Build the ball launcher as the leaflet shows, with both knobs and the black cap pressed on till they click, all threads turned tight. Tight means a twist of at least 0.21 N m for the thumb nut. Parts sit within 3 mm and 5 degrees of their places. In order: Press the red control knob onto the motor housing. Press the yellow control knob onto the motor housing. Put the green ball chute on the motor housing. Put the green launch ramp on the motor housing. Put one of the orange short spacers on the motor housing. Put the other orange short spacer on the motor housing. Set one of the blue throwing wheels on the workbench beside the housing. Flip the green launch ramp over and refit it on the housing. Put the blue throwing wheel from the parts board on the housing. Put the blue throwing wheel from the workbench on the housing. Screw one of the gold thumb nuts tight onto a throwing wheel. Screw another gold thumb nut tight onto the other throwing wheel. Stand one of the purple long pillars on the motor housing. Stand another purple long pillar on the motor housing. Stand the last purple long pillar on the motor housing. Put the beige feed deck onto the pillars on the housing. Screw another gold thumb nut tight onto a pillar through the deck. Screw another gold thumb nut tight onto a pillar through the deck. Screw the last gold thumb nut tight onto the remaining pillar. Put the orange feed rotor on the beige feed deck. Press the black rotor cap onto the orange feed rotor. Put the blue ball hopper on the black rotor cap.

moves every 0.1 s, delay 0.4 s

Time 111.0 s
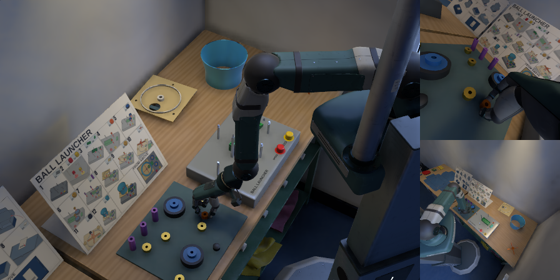C547 R501845488497599485402500521008t515529624i516559625m507544571e537706494

R518457527500507500500m500500497
R521461532500508500500
R523466537500510499500
R524470541500511499500m500500497
R526474543500512499500
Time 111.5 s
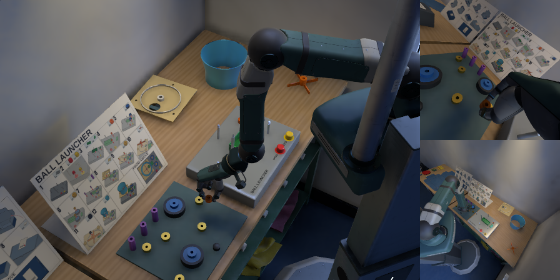C547 R505827494495599485403499526008t515529624i516559626m507544567e539690497

R527478545500513500500
R527482547500514500500
R527484548500514500500
R528487548500514500500
R530490549500515500500
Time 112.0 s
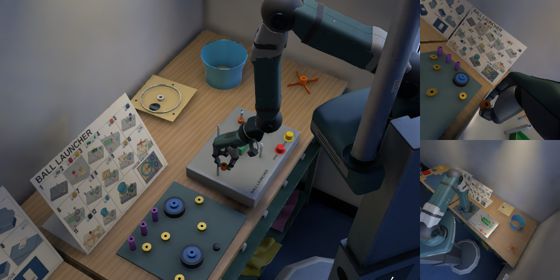C547 R517811513493599486410500543008t515529624i516559626m507544563e546673510

R531493549500516499500
R531496550500516499500
R532499549501515500500
R534502548501516500500
R536507546501516500500
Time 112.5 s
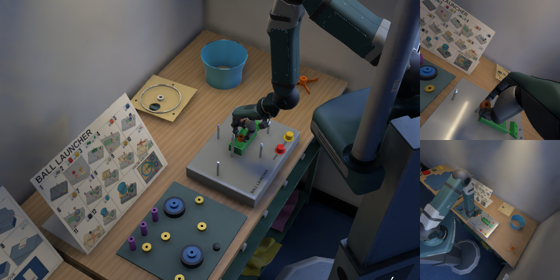C547 R531804536489599488424500565008t515529624i516559626m507544563e556665527

R536512542500515500500
R533519534500512499500
R527524527500510499500
R517525517501506500500
R509522509501503500500
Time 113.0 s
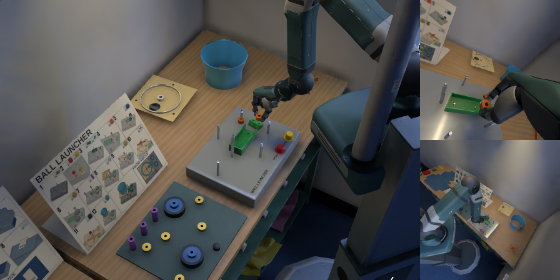C547 R547805559487599491445500583008t515529624i516559626m507544563e568665544

R505516503
R502510502
R501506501
hold
hold
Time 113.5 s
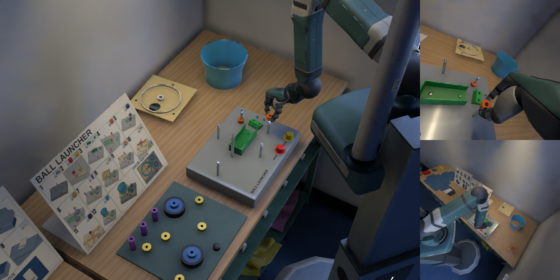C547 R556816569486599493456500590008t515529624i516559626m507544563e573676556

hold
R500501500
R500503501
R500505501
R500506500
R500506500
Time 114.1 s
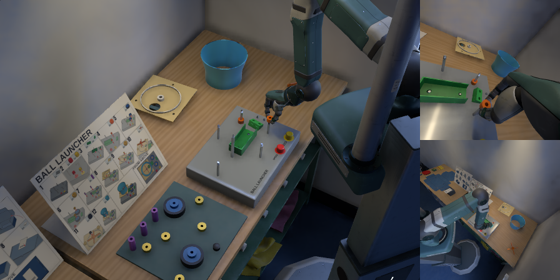C547 R556818569486599493456500590008t515529624i516559626m507544563e573679557

R500505500
R500505500
R500506500
R500506500
R500506500
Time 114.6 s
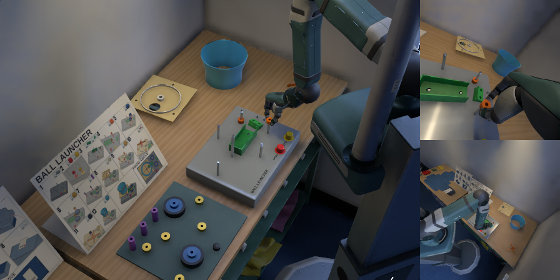C547 R556821569486599493456500590008t515529624i516559626m507544563e573682558

R500506500
R500506500
R500505500
R500505500t503512497m500501499
R501506500
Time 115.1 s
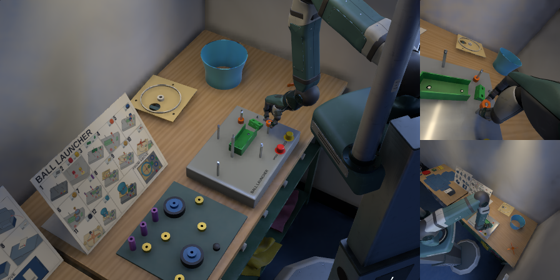C547 R556824569486599493456500590008t515529624i516559626m507544563e572685558

R501506500
R500506500
R500505501
R500506500t500511497
R500506500
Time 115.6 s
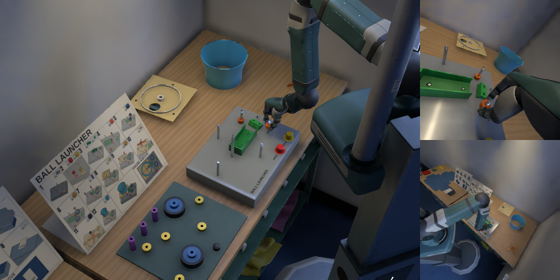C547 R556827569486599493456500590008t517529624i516560626m507545562e572688559

R500506500
R500505500
R500505500
R500506500
R500506500
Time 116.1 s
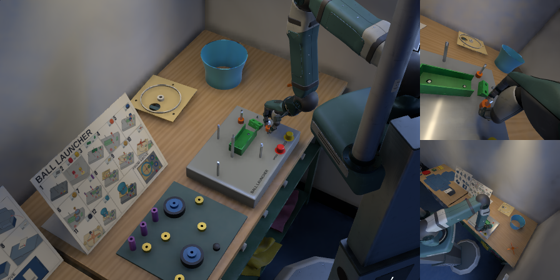C547 R556830569486599493456500590008t516529624i516560626m507545562e571691559

R501506500
R501506500
R500506500
R500504500
R500500500
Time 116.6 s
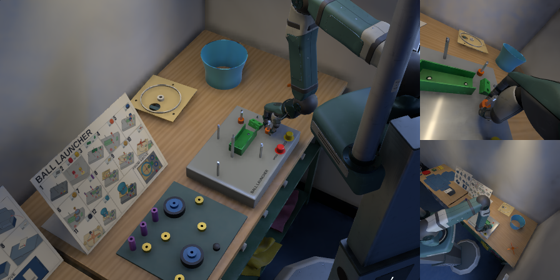C547 R556833569486599493456500590008t516529624i516560626m507545562e571694560

hold
hold
hold
hold
hold
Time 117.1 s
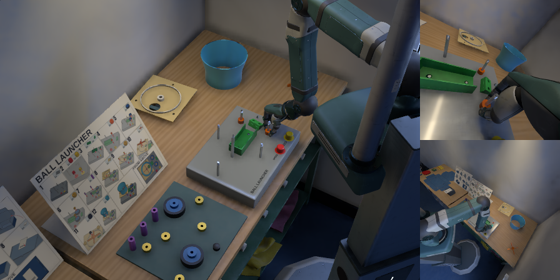C547 R556834569486599493456500590008t516529624i516559626m507545562e571696560

Rt500509498i501492498
R500499500t500503499i500497499
R500491500t500499500i500501500
R499480500t500497500i500503500
R497468497500498500500t500495500i499505500
R493461493500497500500t500483500i500519499m500499505
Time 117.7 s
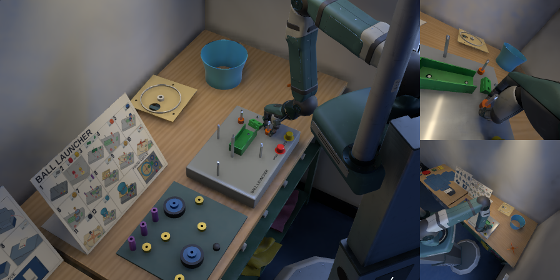C547 R556834569486599493456500590008t516529624i515560626m507545562e571696560

R485456486500494500500t500486500i500517499m500499504
R477457478500490500500t499492500m499499507
R470463469501486499500t499499500i500503500m499500506
R466472462501484499500m500500506
R466481455501482498500t500501500m500500504
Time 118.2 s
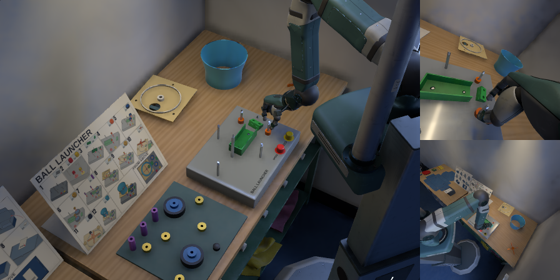C547 R554821568486599493453500588025t516518625i515572626m507544565e571684557

R467488451501480498500m500500503
R469493448501480498500
R471497445502480499500
R472501444502479499500
R473504443502479499500
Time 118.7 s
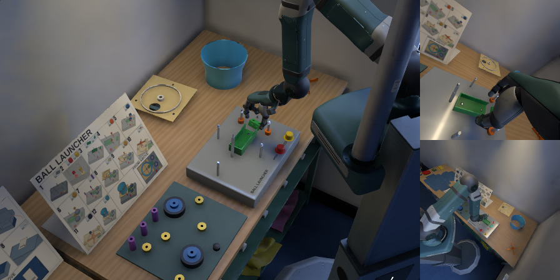C547 R539805550491599492431499573032t515514625i515579625m506544573e564666541

R474506443502479499500
R476508442502480499500
R478510443502480499500
R478511442502481499500
R478513443502481500500
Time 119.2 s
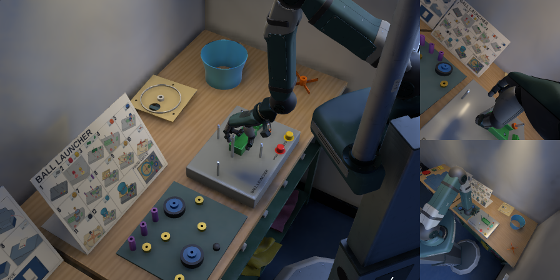C547 R526805524496600494410499544032t515514625i515579625m506544574e554664521

R478515443502482500500
R477517444501483500500
R477518446501485500500
R476519447501486500500
R475519448501487500500
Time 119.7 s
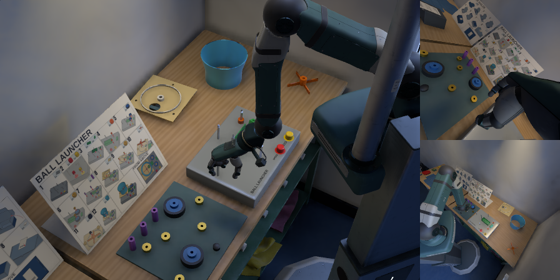C547 R515810497499600498401500510032t515514625i515579625m506544574e546669501

R475521449500488501500
R476522451500490501500
R478522456500492500500
R481521463500493500500
R487520473
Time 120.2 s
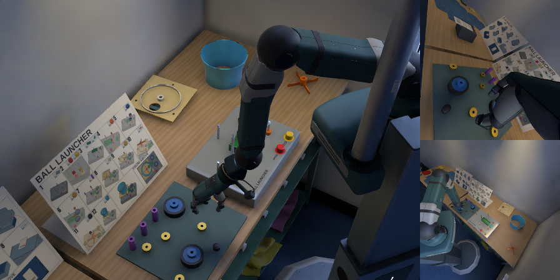C547 R502819471501600500401501485032t515514625i515579625m506544574e543678482

R492518482499497501500
R497513491
R499509497
R500505500
R500503500
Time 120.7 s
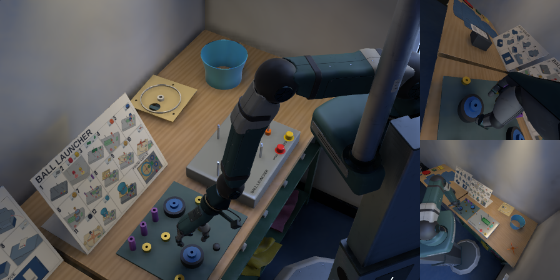C547 R493831453501600500404501473032t515514625i515579625m506544574e542691471

R500501500
hold
hold
R501506500t500505500i500495500
R501512500
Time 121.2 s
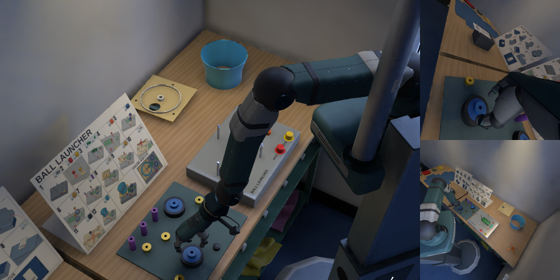C547 R492834451500600500404500472032t515514625i515579625m506544574e541696469

R501514500t500505500i500495500
R500513501t500505500i500495500
R500509501t500504500i500495500
R501506501t500505500i500495500
R500502500t500505500i500495500
Rt500505500i500495500
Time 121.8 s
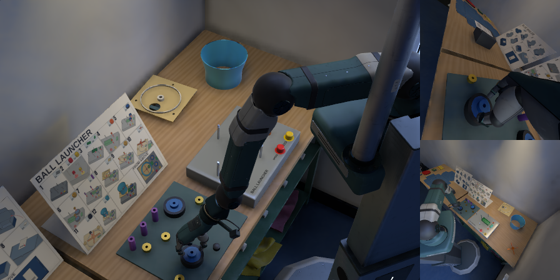C547 R492839451500600500404500472024t515519625i515574625m506544574e541700469

Rt500505500i500494500
Rt500506500i500494500
Rt500501500i500494500
R500501500t500506498i500494498
R500496500t501513496i502488496m500500497
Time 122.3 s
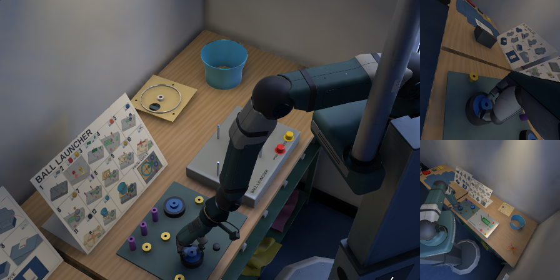C547 R492840451500600500404500472015t515525625i515567626m506544574e541703469

R501490502t502520494i503483494
R502479505500501500500t502520494i503482494m500500497
R504471510500502500500t502520494m500500497
R506464520500504500500m500500497
R509462531500506500500m500500497
R512464539500508500500m500500497
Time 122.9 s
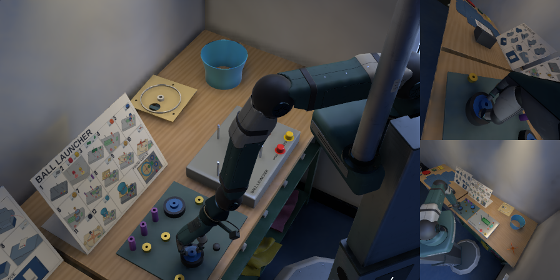C547 R492839451500600500404500472011t515528624i515564625m506544572e541701469

R513468544500509499500
R514472547500510499500m500500497
R514475549500510500500
R515478551501511500500m500500497
R516480553501511499500
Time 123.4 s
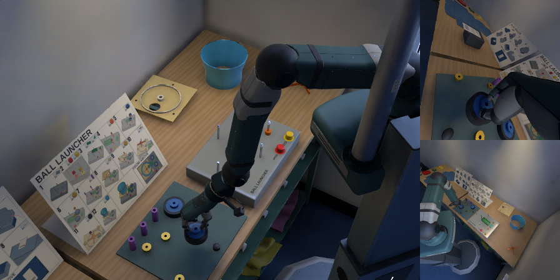C547 R496822463499600500402499480011t515528624i515564625m506544568e542683476

R516482553501512499500
R515484553500513500500
R515485554500513500500
R516486555501513500500
R516488555501513499500
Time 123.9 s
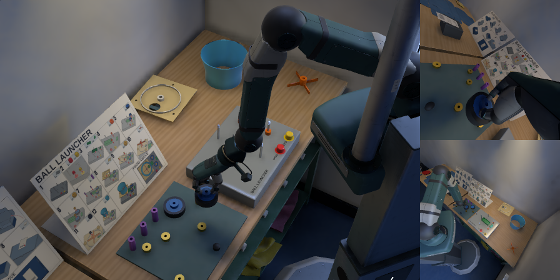C547 R503809487500600500400500498011t515528624i515564625m506544564e545670491

R517489555500514499500
R517491556500514500500
R517492556501514500500
R517493556501514500500
R517494557501514500500
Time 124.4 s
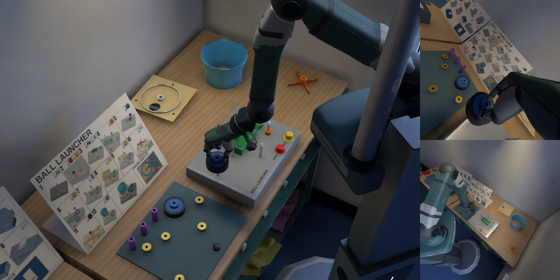C547 R511802513500600500402500521011t515528624i515564625m506544563e551662508

R517496557500514500500
R518499557500514499500
R518501556500513499500
R518504555501512500500
R518508555501512500500
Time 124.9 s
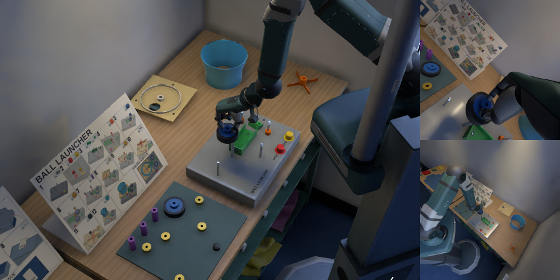C547 R519798540500600500410500545011t515528624i515564625m506544563e559658524

R517512553501511500500
R515518545500510500500
R512522535500507500500
R508523522501504500500
R505521512501502500500
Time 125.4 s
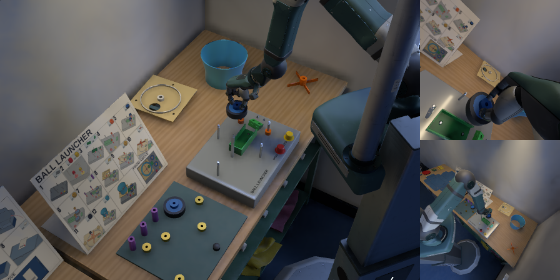C547 R528799567500600500423500564011t515528624i515564625m506544563e567661539

R502516505
R501510502
R501505500
R501502500
hold
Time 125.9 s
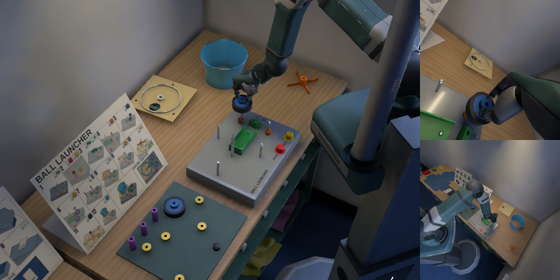C547 R532810582501600500431501572011t515528624i515564625m506544563e569671549

R500500500
hold
hold
R500500500500501501500
R500500500499503502500
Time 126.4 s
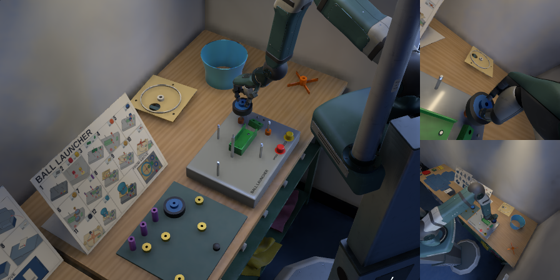C547 R533813583501600500431500572011t515528624i515564625m506544563e568674551

R501501499499504503500
R501502499499504503500
R501503499499503502500
R500503500
R500504500
R500505500
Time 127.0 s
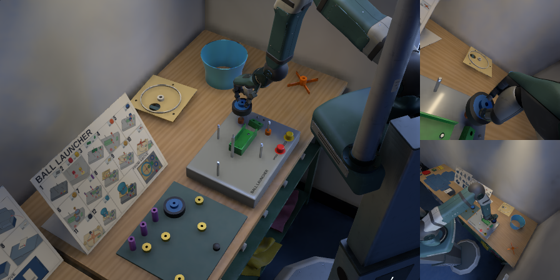C547 R533813583498600499434499575011t515528624i515564625m506544563e568675551

R500506500
R500506500
R500506500
R500505500
R500505500
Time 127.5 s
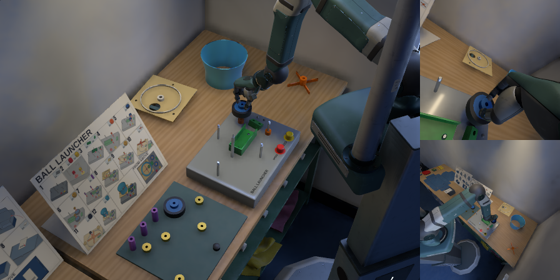C547 R533816583496600499435499576011t515528624i515564625m506544563e568677551

R501505500
R501506500
R500506500
R500505500
R500505500
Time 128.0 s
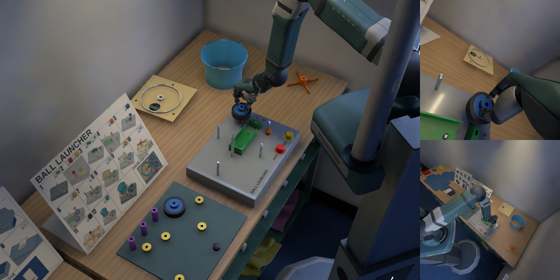C547 R532819583496600499435499576011t515528624i515564625m506544563e567680552

R500506500
R500506500
R500505500
R500505500
R500506500
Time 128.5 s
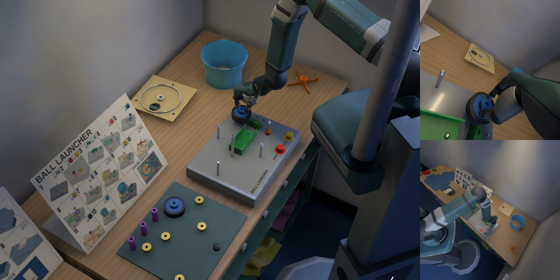C547 R533822583496600499435499576011t515528624i515564625m506544563e567683553

R501506500
R500500500
hold
hold
hold
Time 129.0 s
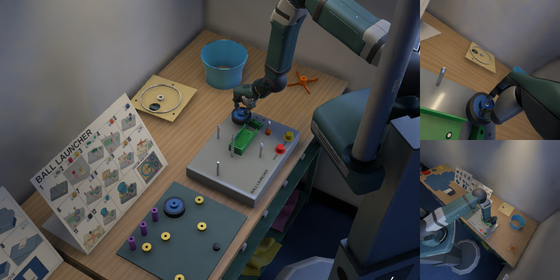C547 R532824583496600499435499576011t515528624i515564625m506544563e566685553

hold
hold
hold
R501501501
R501503501
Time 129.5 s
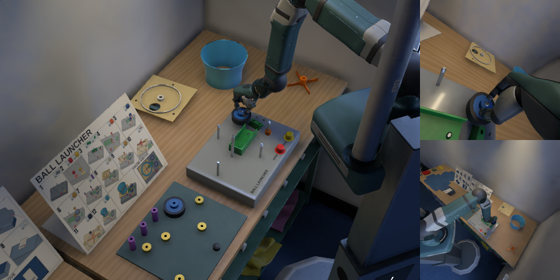C547 R532824583496600498435499576011t515528624i515564625m506544563e566685553

R501505500
R501506500
R500500501
Rt502518495i503481493m500501499
hold
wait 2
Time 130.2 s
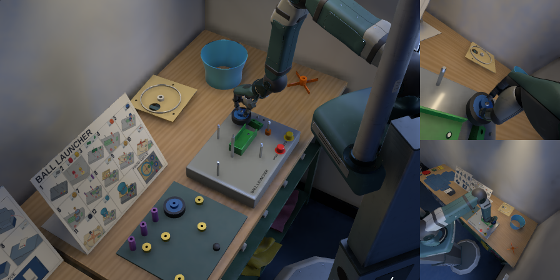C547 R533824583496600498435499576010t515529624i515564625m506544563e566685553

hold
R501491500
R501482500
R500476500
R500477500
R499482500
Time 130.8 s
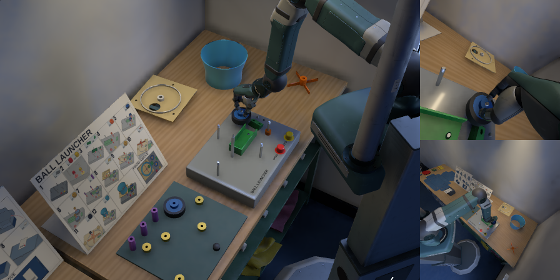C547 R532824583497600498435499576011t516528624i515563625m506545563e566685553

R500489500
R500494500
hold
hold
hold
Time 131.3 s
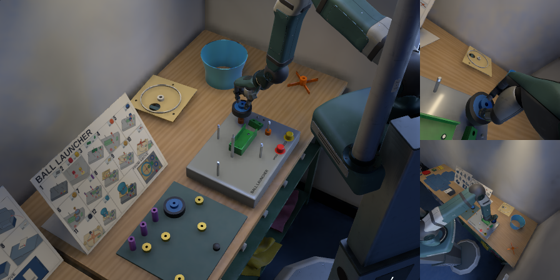C547 R533814583496600499435499576011t515528624i515563625m506545563e568676551

hold
R500501500500499499500
R500503500500498498500
R500505500
R500506500
R500505500
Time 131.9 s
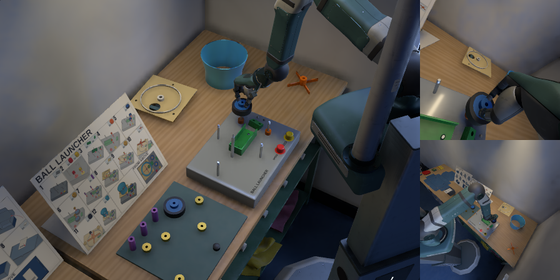C547 R533813583496600499435499576011t515528624i515563625m506545563e568675551

R500505500
R500505500
R500506500
R500505500
R500505500
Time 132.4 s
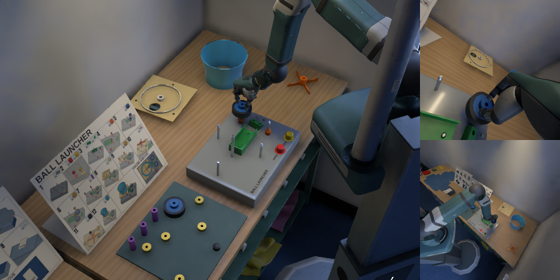C547 R533816583498600499434500575011t515528624i515563625m506545563e568677551

R500505500
R501505500
R501505500
R500505500
R500506500
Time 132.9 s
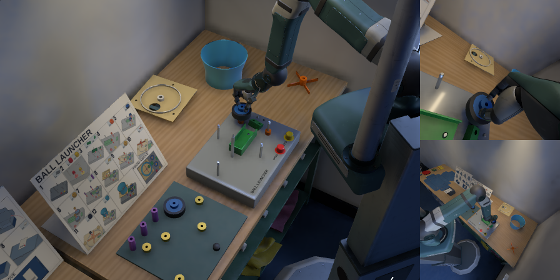C547 R532819583498600498434500575011t515528624i515563625m506545563e567679552

R500506500
R500505500
R500505500
R500505500
R501505500
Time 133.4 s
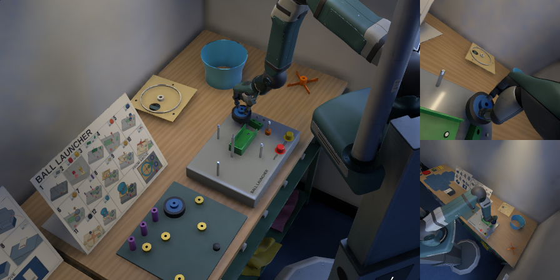C547 R533822583498600498434500575011t515528624i515563625m506545563e567682553

R501505500
R500505500
R500499500
R501499500
hold
